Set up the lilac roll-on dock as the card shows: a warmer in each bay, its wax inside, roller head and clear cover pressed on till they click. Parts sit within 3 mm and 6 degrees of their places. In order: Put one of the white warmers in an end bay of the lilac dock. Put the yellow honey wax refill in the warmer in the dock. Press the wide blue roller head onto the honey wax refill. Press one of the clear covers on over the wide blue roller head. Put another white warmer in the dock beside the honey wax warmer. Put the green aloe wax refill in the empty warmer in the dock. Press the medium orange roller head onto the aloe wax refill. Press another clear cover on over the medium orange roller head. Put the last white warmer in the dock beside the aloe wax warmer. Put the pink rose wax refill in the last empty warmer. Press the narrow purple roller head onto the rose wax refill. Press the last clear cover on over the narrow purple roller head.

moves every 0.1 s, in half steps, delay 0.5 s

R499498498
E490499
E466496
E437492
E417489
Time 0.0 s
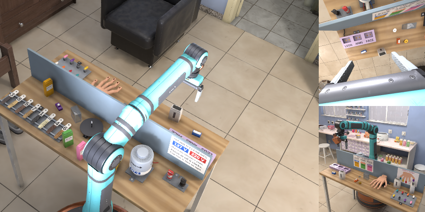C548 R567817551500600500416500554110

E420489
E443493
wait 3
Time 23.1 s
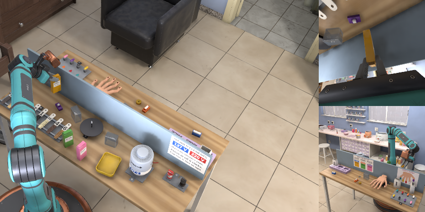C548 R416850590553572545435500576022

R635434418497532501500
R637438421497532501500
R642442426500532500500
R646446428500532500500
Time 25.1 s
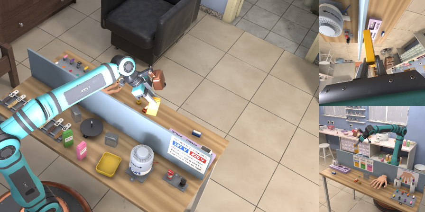C548 R537816534566575489517499599022

R641564450496526495500
R630566452498524494500
R612570460497520495500
R589568467498518496500
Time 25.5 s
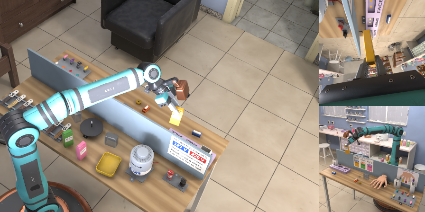C548 R563821527565573478532500595022

R562562476498512497500
R538552486499508498500
R516532492
hold
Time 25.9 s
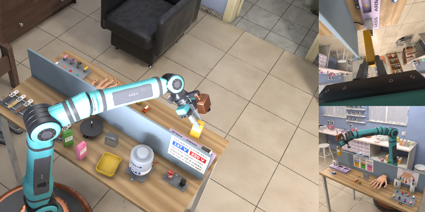C548 R587832518562571467546500589022

R499502498
hold
hold
hold
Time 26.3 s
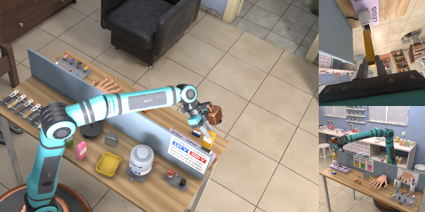C548 R600843514561570462554500584022

R496496500
R494496502
hold
hold
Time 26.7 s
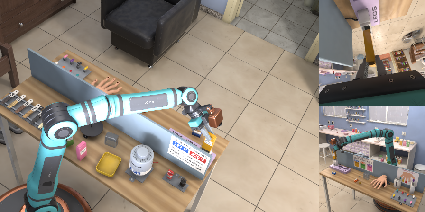C548 R601845513560570461554500584022

hold
R498502501498500501500
R498510501
R498514501
R497516499
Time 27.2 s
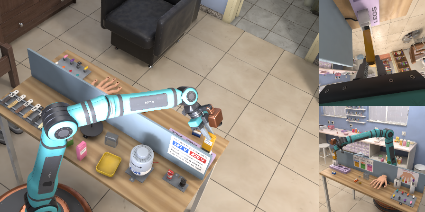C548 R601845514560570461554500584022

R497512499
R497514499
R497522499
R497534499
R497552499
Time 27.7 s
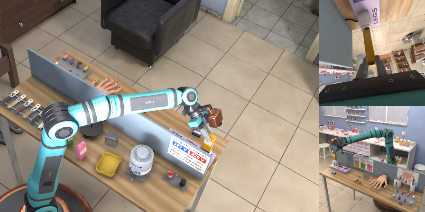C548 R601847514560570461554501584022

R497564499
R497568499
R497562499
R496546500
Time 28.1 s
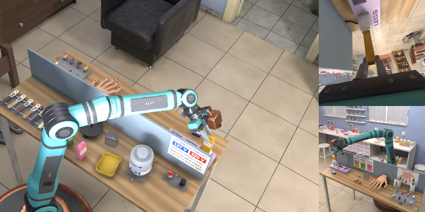C548 R601850514560570461554501584022

R496532500
R496516500
hold
hold
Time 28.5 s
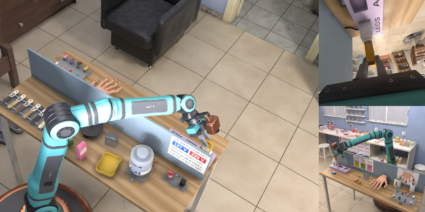C548 R601860514560570461554501584022

R499498498500500500514
hold
hold
hold
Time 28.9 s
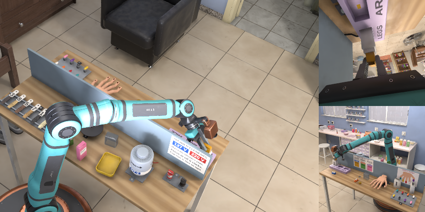C548 R601867514560570461554501584022

hold
hold
R491476504
R485454507
